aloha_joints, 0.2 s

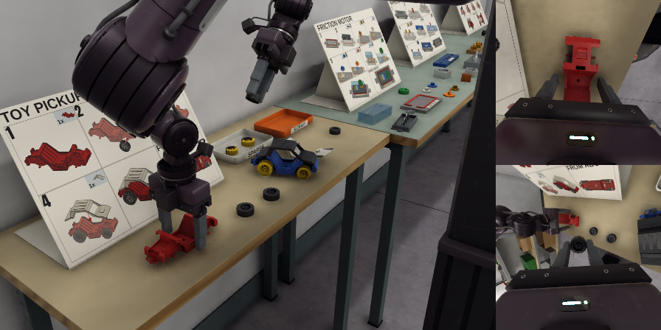R joints 21 47 -38 108 -68 -8 110, 391 -81 231, 0 65 -76, 17 -75 -64, 32. L joints 25 35 -62 80 -58 -44 22, 372 171 21, 0 0 -100, -100 -6 0, 74. Torso joints 916. Base. Camera -191 672 536, 56 -70 -45, -78 -62 -2
[0.430, 0.611, -1.080, 1.404, -1.011, -0.764, 0.382, 0.68, 0.359, 0.820, -0.670, 1.876, -1.192, -0.134, 1.923, 0.29, 0.916, 0.000, 0.000, 0.000]

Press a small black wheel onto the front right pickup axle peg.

[0.430, 0.604, -1.092, 1.383, -0.985, -0.760, 0.356, 0.31, 0.358, 0.820, -0.670, 1.877, -1.191, -0.134, 1.922, 0.14, 0.916, 0.000, 0.000, 0.000]
